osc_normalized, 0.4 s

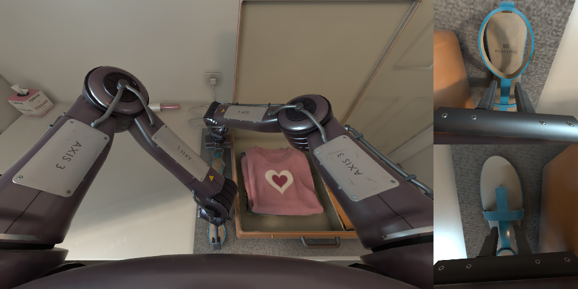R 590 -5 42, 11 0 -99, 6 -100 0, 27. L 313 2 42, 24 -1 -97, 5 100 0, 31. Base. Head 0 52. Camera 132 0 690, 62 0 -79, 0 -100 0

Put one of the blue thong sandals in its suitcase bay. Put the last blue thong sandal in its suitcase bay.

[0.001, -0.004, 0.002, 0.000, 0.000, 0.000, 0.70, 0.002, 0.000, -0.002, 0.000, 0.004, -0.001, 0.61, 0.000, 0.000, 0.000, 0.000, 0.000]
